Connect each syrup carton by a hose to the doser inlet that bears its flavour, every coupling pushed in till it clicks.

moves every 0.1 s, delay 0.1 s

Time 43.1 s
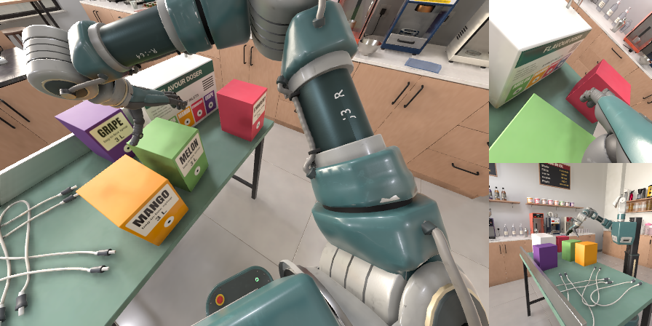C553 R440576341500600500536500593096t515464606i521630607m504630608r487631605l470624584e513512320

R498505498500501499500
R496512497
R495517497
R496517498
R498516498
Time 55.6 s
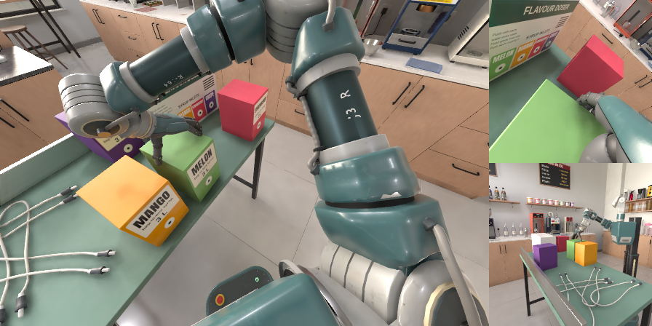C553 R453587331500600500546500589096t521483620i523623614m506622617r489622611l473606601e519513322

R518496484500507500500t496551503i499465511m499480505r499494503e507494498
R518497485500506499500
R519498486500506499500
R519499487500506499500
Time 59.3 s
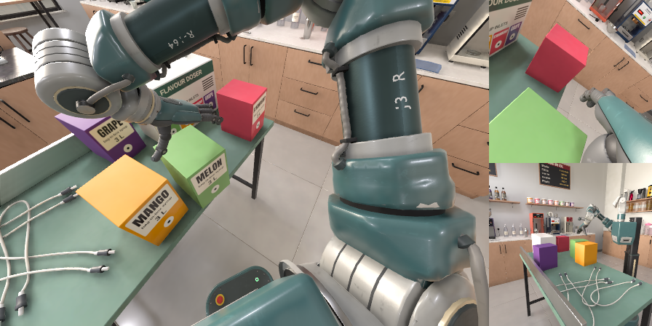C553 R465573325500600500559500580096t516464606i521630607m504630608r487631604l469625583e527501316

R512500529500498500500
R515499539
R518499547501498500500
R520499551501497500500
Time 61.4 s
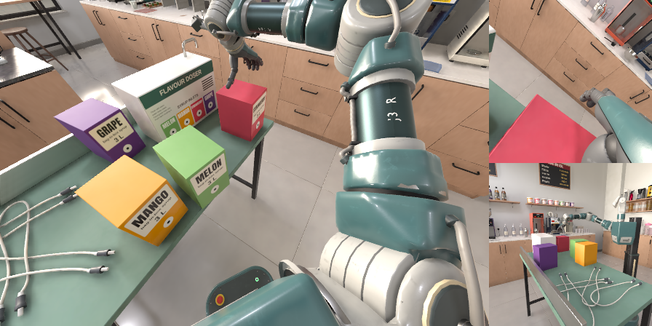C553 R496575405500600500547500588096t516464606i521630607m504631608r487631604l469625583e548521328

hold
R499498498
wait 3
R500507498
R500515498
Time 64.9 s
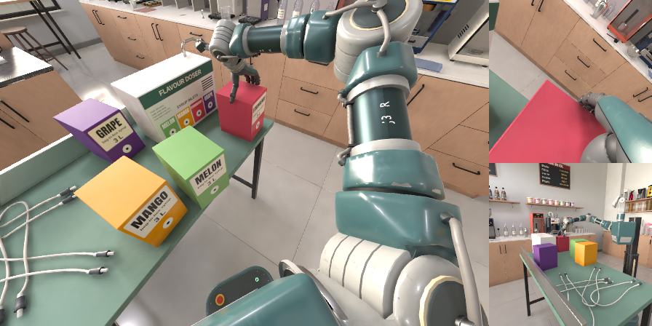C553 R497587403500600501548499588096t517480618i521622614m505621617r488621613l472610598e549525328

R493494475t499540508m499479505
R493494474499501500500
R494495476t496539508i500464511
R493494477
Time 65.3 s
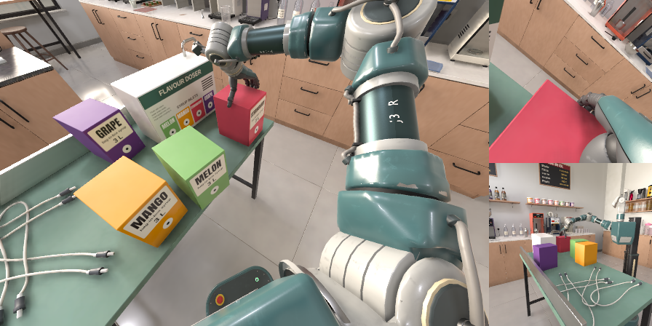C553 R495587396500600501549499587096t519480618i521622614m504621617r487621613l472610598e551523327

R494494477500500500500t494539507m501480504
R494495476
R494495477500501500500t493538507
R494495477
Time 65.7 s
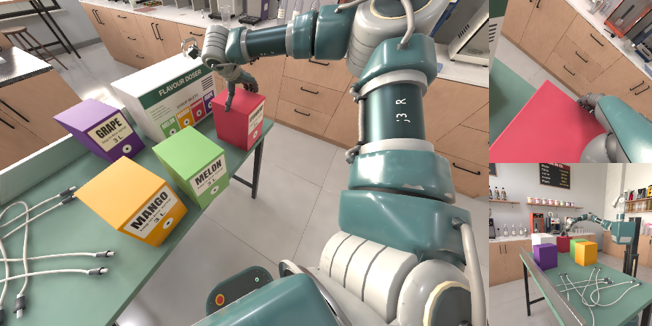C553 R494587389500600501550500587096t518480618i522622615m505621617r488621613l472610598e553521326

R494495477
R494494477
R494495477500500499500t494537507r500490504
R494496475e497493497
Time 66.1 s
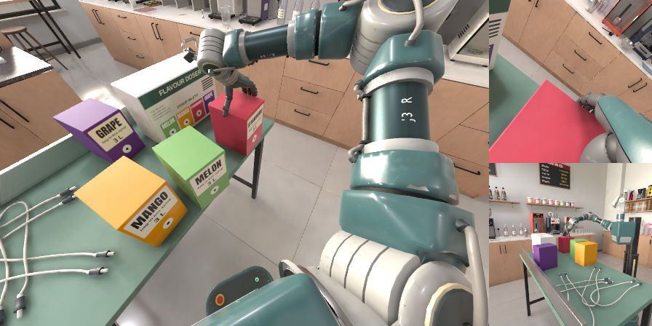C553 R492587382500600502551499586096t517481619i523622615m505621617r488621613l472610598e554520325

R494497473498501500500t502545507i498467510m499481504r499493503e498495498
R494499472e499498499
R494499475
R494499477
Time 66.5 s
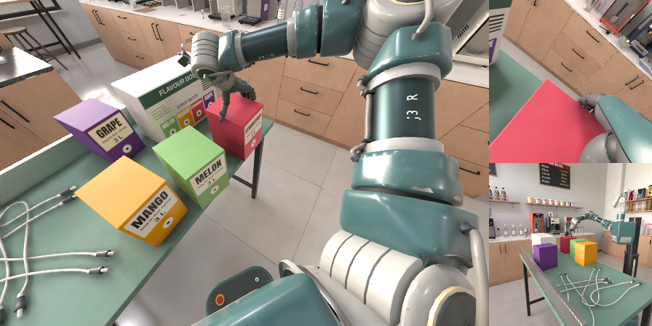C553 R491586374500600502552498586096t519483619i522623614m505622617r488621613l472610598e554517325

R494500475498501500500t497542506i499465511r500491504
R494500473t499542505i498465511r500492504
R495501474
R496502478
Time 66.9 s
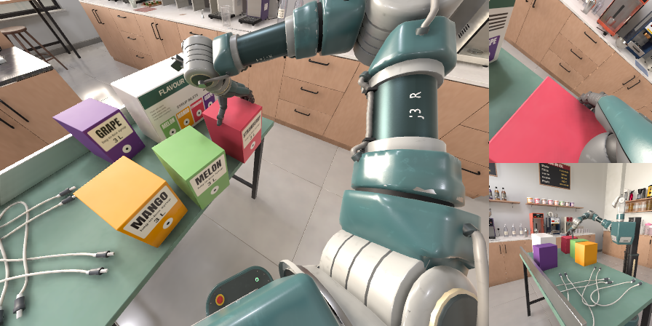C553 R489585368502600504552496585096t522486620i523626612m506624616r489624611l472610598e553516323

R497504483496501502500
R497507488
R498509491
R498510492
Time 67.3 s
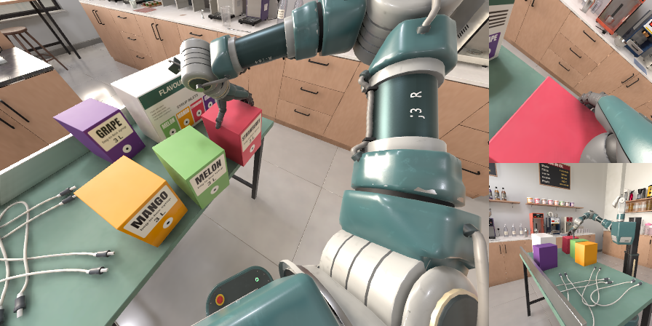C553 R489585365501600503553496585096t521486620i522626612m505625615r488624611l472610598e552515324

R497510492t499520505i499483508m500489503r500495502
R497510492t501500500i501500500m501500500r501500500
Rt500499500i500501500m500501500r500501500l500501499
Rt499497498i500499500m500499500r500500499l500502498
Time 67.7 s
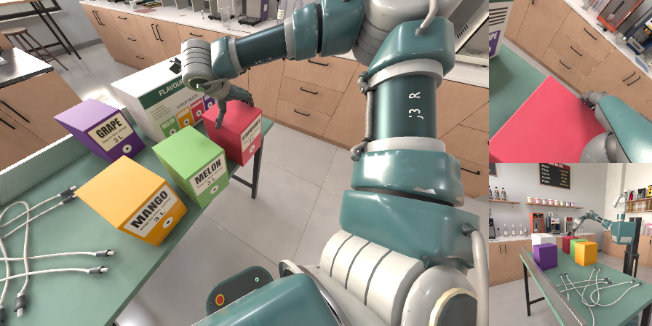C553 R488586365501600502553498585096t522487620i522631609m505629613r488628609l472610598e552516325

Rt499495498i499497502m500497500r500498501l500503498
Rt500495498i500496502m500497500r500497501l500503498
Rt497486492i500499499m500501496r500502496l499510491
Rt496485490i500497499m500500495l498511489
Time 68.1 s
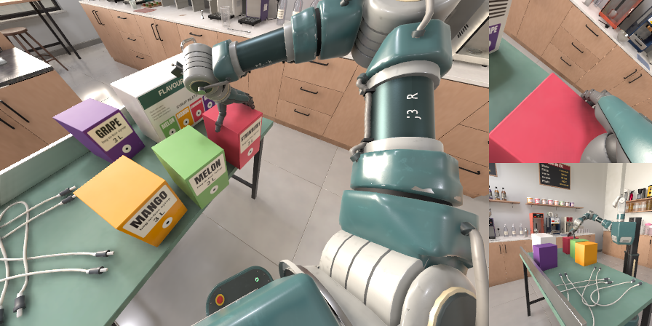C553 R489588364500600500553500585096t521481618i521634606m504632611r488630607l472613596e552517325

Rt496487491i500495501m500498496r500501497l498509491
Rt498492493i500493503m500496499r500498499l498505494
Rt498495496i500492505m500494501r500498500
Ri500492506m500493503r500498501
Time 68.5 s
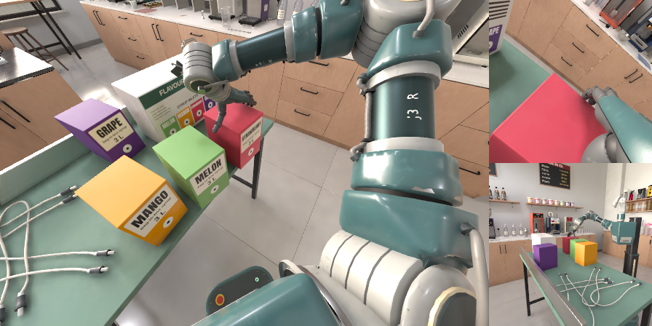C553 R488588364500600500553500585096t516466608i521633603m504634604r487632603l470624585e553517325

Ri500493505m500493504r500500502
Rm500495504
Ri501495504r500500501
Rm500496504
hold
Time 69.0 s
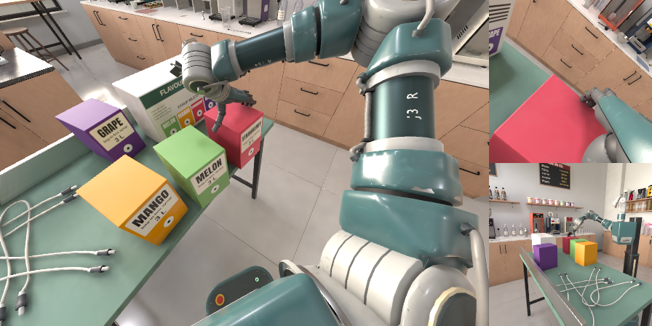C553 R488587365501600501553498585096t515464606i521628607m504629607r487631604l469624585e552516326

Ri501497503
R499500497m500498503
R499493498497500501500i500498502
R499483498497500502500i500499501
R500471498i500501500m500499501
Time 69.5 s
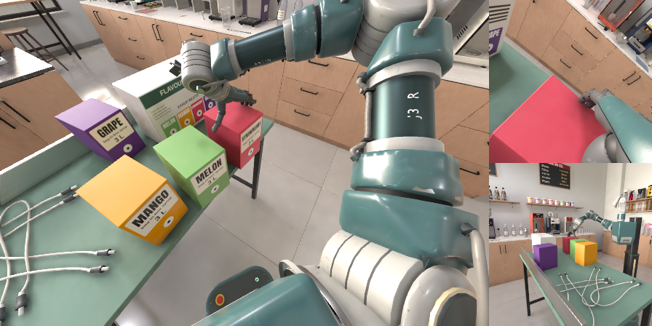C553 R488586365501600500553499585096t515464606i522627609m504629609r487631604l469624585e553516325

R500467498i500503498m500502499
R499473498m500503498
R499484499i500502498e501492495
R499493499
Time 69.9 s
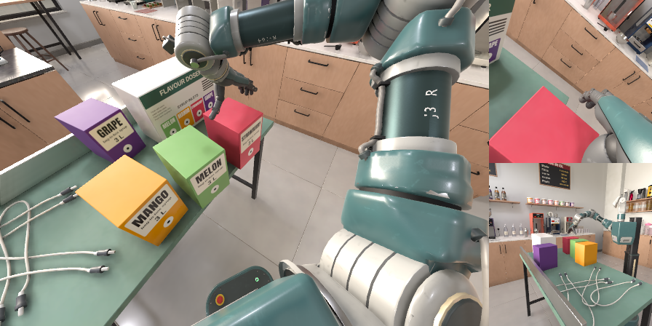C553 R488575364499600499553501585096t515464606i522629608m504629610r487631604l469624585e555512323

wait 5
R500500499
hold
hold
hold
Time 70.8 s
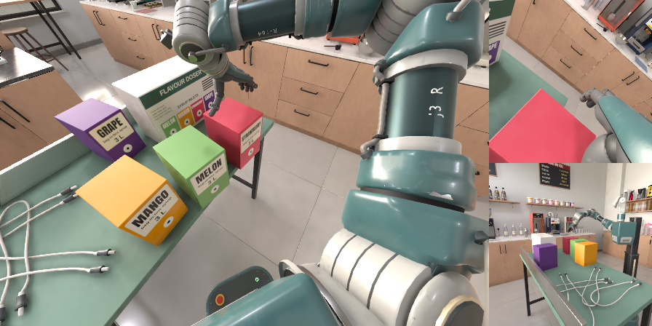C553 R488573364499600499553501585096t515464606i522630607m504630609r487631604l469624585e554511322

Ri499499501m500499500
Rt500504505i497494506m499481506r500491505l500499500
Rt502511510i495486512m500442501r499456511l502480516
Rt502518514i495479514m501422478r501419488l506442517
Rt502519512i497481511m503436462r502423465l509421488
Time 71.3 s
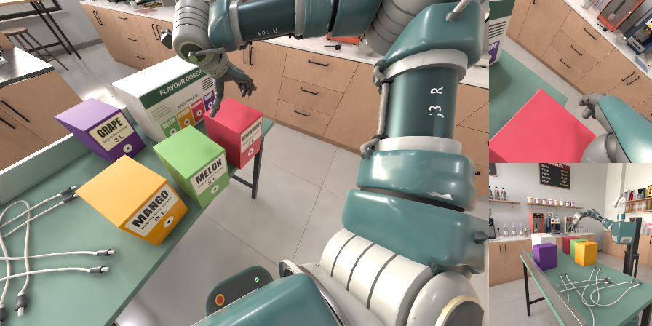C553 R488573364499600499553501585096t516470613i518622615m504592614r487604614l471612596e554511322

Ri498488506m502469467r503454456l507437458
Rt498508503r501486469l503473459
Rm500498494r501497487l501496480
Rm500499497l501500497
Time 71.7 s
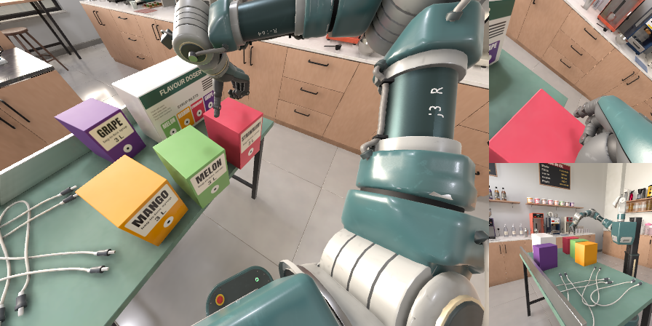C553 R488573364499600499553501585073t516487623i515606623m506545577r489540570l478539565e555511322

R500498498r501500498l501500498
R500492498m500499499e500493501
R500483498l500500498e500484501
R499475498l500500498e500478501
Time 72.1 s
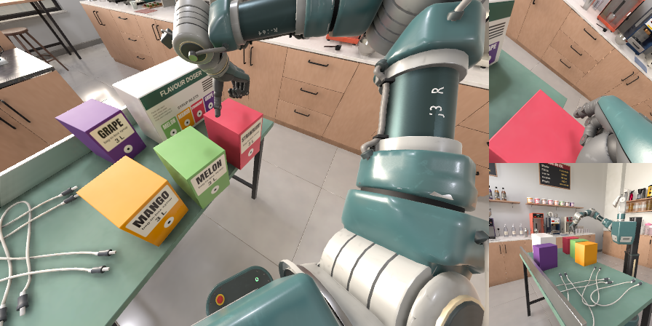C553 R488573364499600499553501585072t515488623i515606624m506544575r490540567l479539562e555512322

R499472498e500477500
R499472499e500477500
R499475499l500500499e500478500
R499478499e500479500
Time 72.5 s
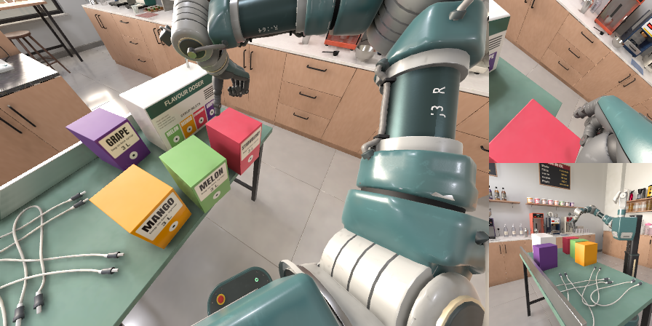C553 R488572364499600499553501585071t515488623i515606624m506543574r490540566l479539560e555512322

R500479498e500480501
R500482498e500480502
R499489498e500486502
hold
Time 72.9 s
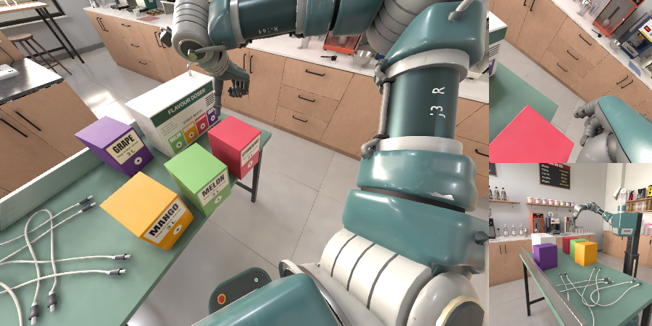C553 R488573364499600499553501585071t515488623i515606624m506543574r490540566l479539560e555512322

hold
R500499499
hold
hold
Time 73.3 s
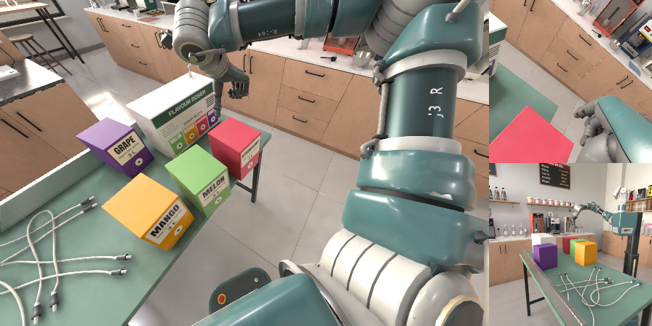C553 R488573364499600499553501585071t515488623i515606624m506543574r490540566l479539560e555511322

B500502503
B499507510
B497516522
B496525535
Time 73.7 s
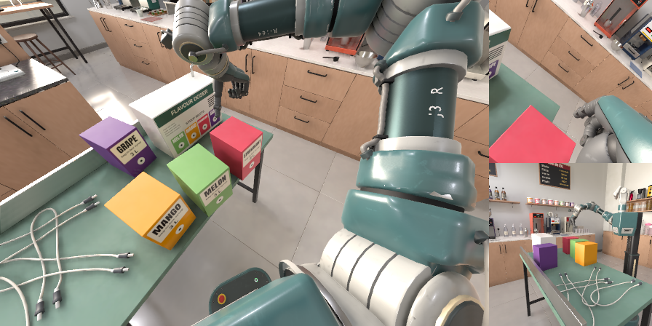C553 R488573364499600499553502585071t515488623i515606624m506543574r490540566l479539560e555511321

B494532546
B493539556
B492544564
B491549571
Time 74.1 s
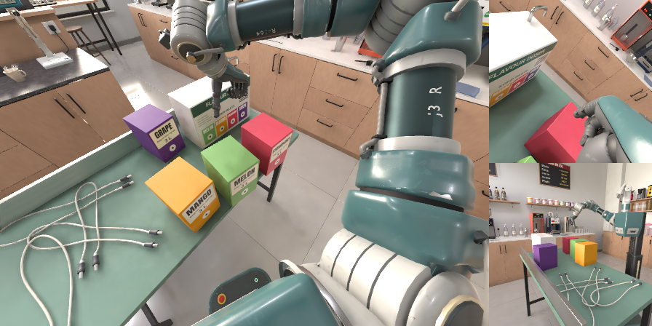C553 R488573364499600499553502585071t515488623i515606624m506543574r490540566l479539560e558511321

B489552576
B488555580
B488556582
B488556582
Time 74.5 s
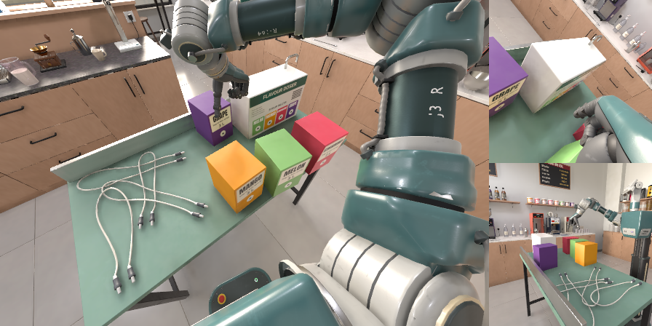C553 R488573364499600499553501585071t515488623i515606624m506543574r490540566l479539560e560511321

B488555580
B489552576
B490548570
B492543562
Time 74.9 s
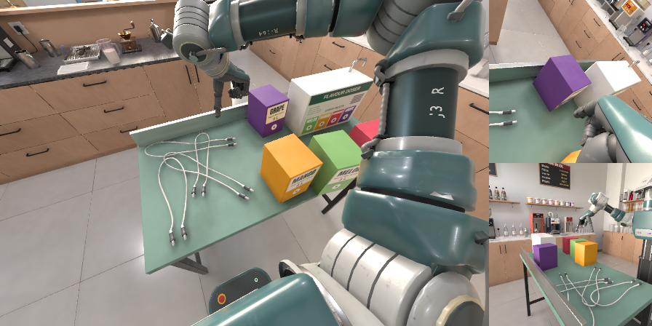C553 R489573364499600499553501585071t515488623i515606624m506543574r490540566l479539560e560511322

B493537554
B495530544
B496522533
B498514521
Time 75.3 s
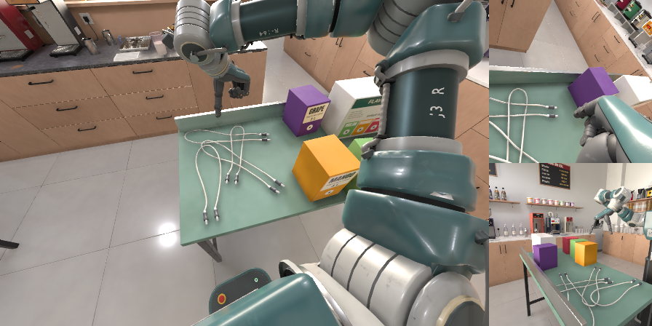C553 R489573364499600499553501585071t515488623i515606624m506543574r490540566l479539560e558511322

B499506510
hold
hold
hold
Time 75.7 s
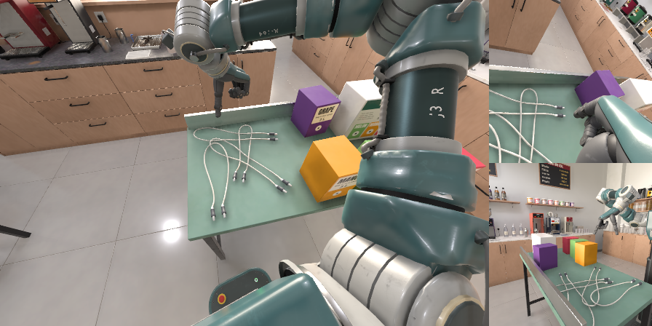C553 R489573365499600499553501585071t515488623i515606624m506543574r490540566l479539560e555511322

hold
hold
R499501497501504500500t500510501i500495501
R500504495501509501500t500516502i500490502
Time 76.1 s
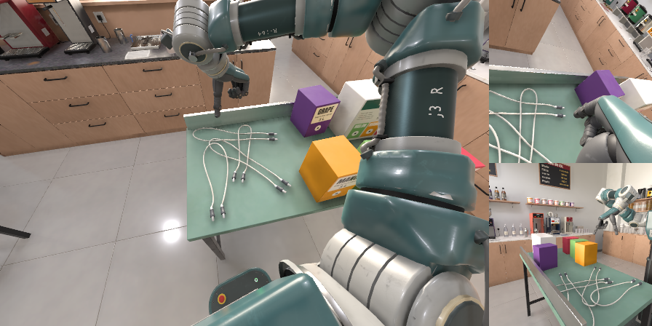C553 R488573364499600499553501585071t515488623i515606624m506543574r490540566l479539560e555511322

R500508492501516502500t500516501i500489501
R499511489502522503500t500513500i500487500
R498513487503526503500t500511500i500488500
R498514486504528503500t500513500i500488500
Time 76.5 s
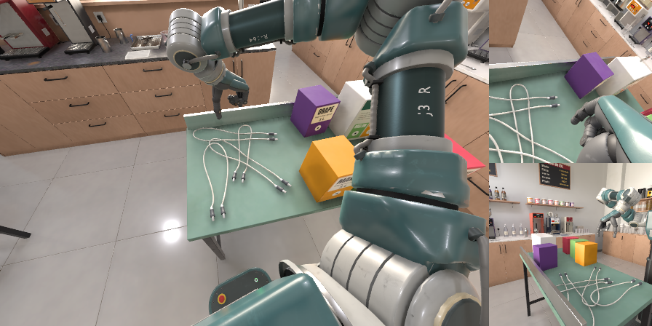C553 R488577361496600502573502568045t515507624i515590625m506543574r490540566l479539560e551512323

R498515486504529502500t500514500i500487500
R498514486504529502500t500511500i500488500e480503504
R498514487504529502500t500509500i500488500
R498514486505529501500t500501499i500495499
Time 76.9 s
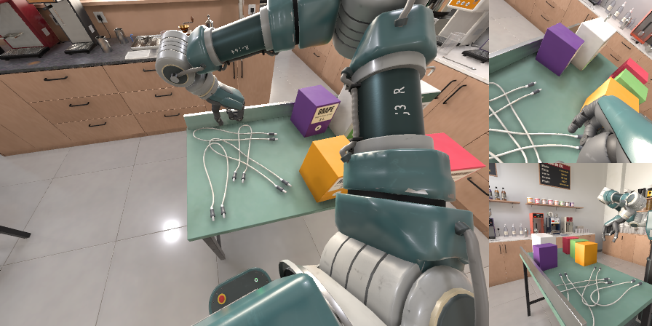C553 R488583357494599510594502534023t515521625i515575625m506543574r490540566l479539560e543513325

R497514486505529501500t501519495i502479495m500500498r500500498l500500498
R497514486504529500500t500501500i500497500m500501500r499500500l501500500
R497514487504529500500t501510498i501490498m500500499r500500499l500500499
R497515486505529500500t503524491i504478491m500500498r500501498l500501498
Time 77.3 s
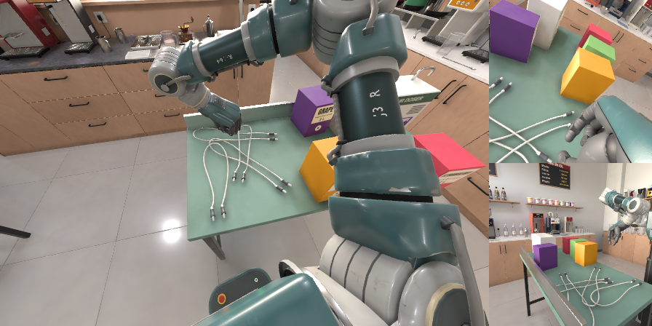C553 R487589352499598518600502492007t516531623i516563624m506544573r490540566l479539559e536516327

R497514486505529499500t500503500i500497500m500500501r500501500l500500501e485508503
R497514486505529498500t499490503i497511503r500500501e485508503
R497514487504529498500i493515504l500500502e487510504
R497515487504529498500e490511504
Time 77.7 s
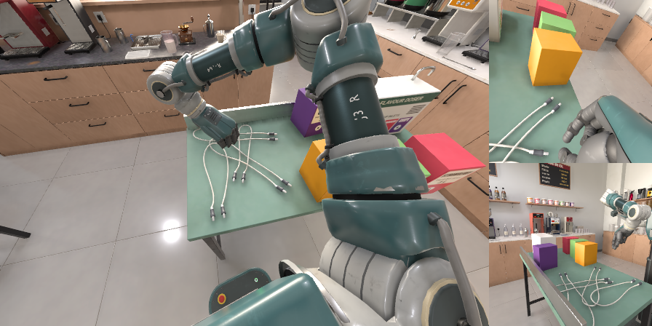C553 R486596347510597523588502453005t516533623i517562624m506544574r490541566l479539560e530519328

R497514488504529497500
R497514487504529497500t500498500
R496514487503528497500
R496515488503528496500
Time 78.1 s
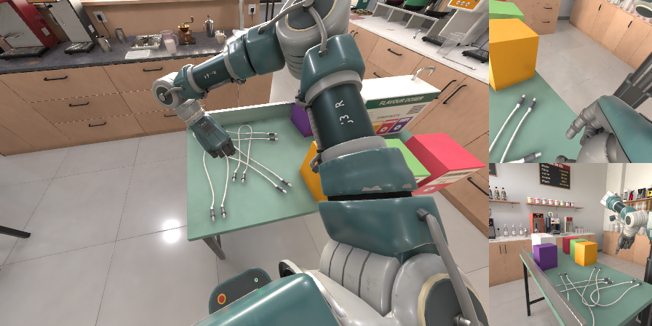C553 R486602342523595521561503421013t515527624i515567625m506544574r490540566l478539560e526523329

R496515488502529496500
R497515488502529496500
R497514489502529496500
R497514489501529495500e508519507
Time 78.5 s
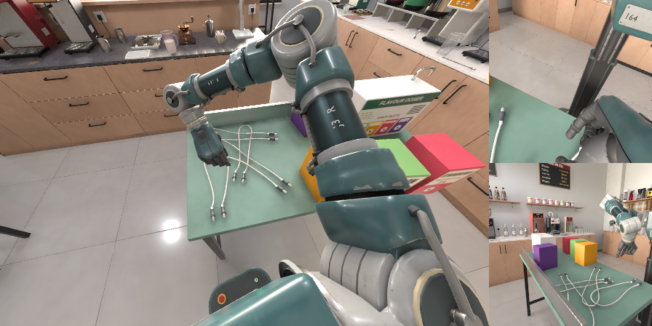C553 R485608337536593512524503403014t515526624i515567625m506544574r490540566l478539560e526528331

R497514489501529495500e513522508
R498515489500529495500e518525508
R498514489500528495500e518521506
R498514489499529496500
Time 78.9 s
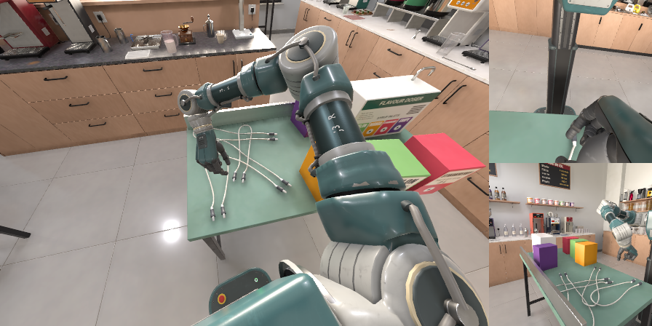C553 R484614333544590496483504402014t515526624i515567625m506544574r490540566l478539560e530536334

R497514489499529496500e521519504
R498514489499529496500e524518503
R499515489498529496500
R499514489497529496500
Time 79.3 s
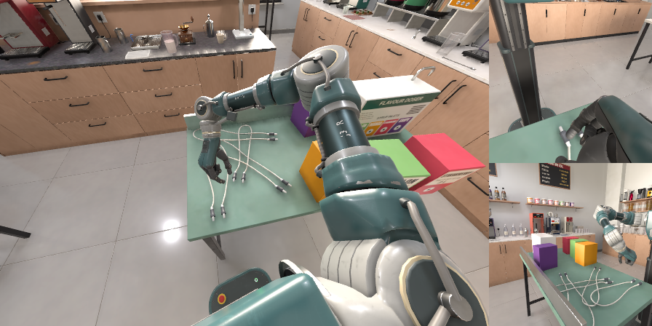C553 R483621328543587476445504417014t515526624i515567625m506544574r490540566l478539560e539544335

R499515489497529496500
R499514489497529497500
R499515489497529497500e531515496
R500515489496528498500e531517495
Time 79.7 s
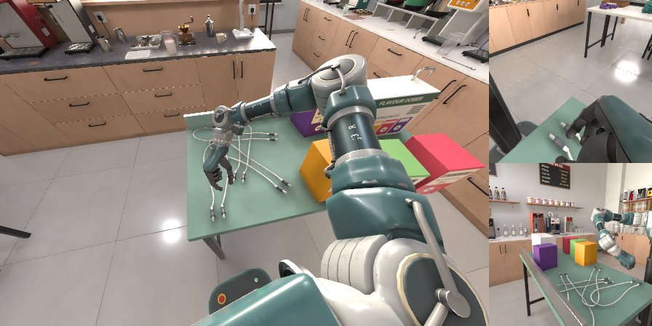C553 R483627324533583455416505446014t515526624i515567625m506544574r490540566l478539560e550547335

R500517490497524499500e528514494
R500518492498519499500
R499517494498512499500
R499514496499506500500
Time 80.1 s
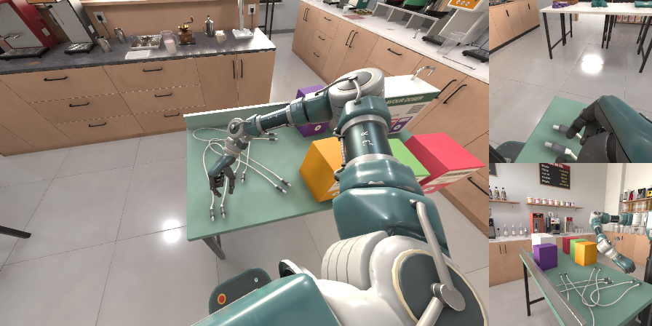C553 R482634320519580443403505476014t515526624i515567625m506544574r490540566l478539560e560552333

R499508497500502500500
hold
hold
hold
R500500499
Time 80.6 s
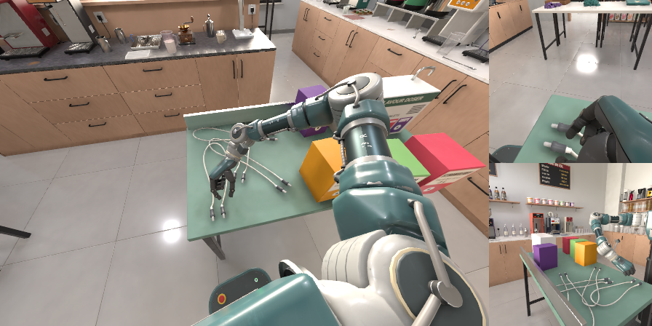C553 R482637319517580442402505478014t515526624i515567625m506544574r490540566l478539560e561554333

hold
R501500500
hold
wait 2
R492504495t500501500
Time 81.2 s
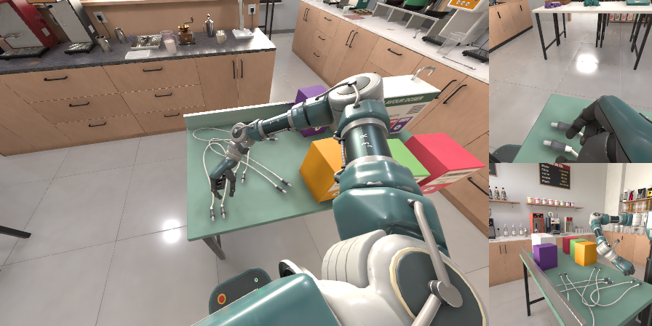C553 R482637320517580442402505478014t515526624i515567625m506544574r490540566l478539560e561554333

R484508490500498500500t501510498i501492498m500500498r500500499l501500499
R475513485500496500500t500502500i500500501m500499500r499500500l501500500
R471516483501496500500t500508499i501494499m500500499r500500499l500500499
R473519483501497500500t501517494i502484494m500500498r500500497l500500498
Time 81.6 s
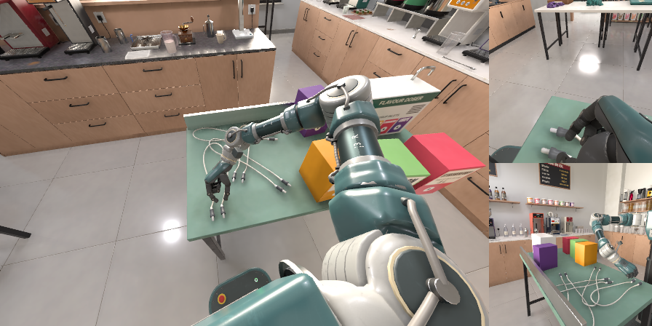C553 R477640317519580442403505476006t516532623i516563624m506544573r490540565l479540559e555557334

R480519485500497500500t499497501i499501501m500500501r500500501l500499500
R490519490
R497517495i498511503m500500502r500500502
R500511498l500500501
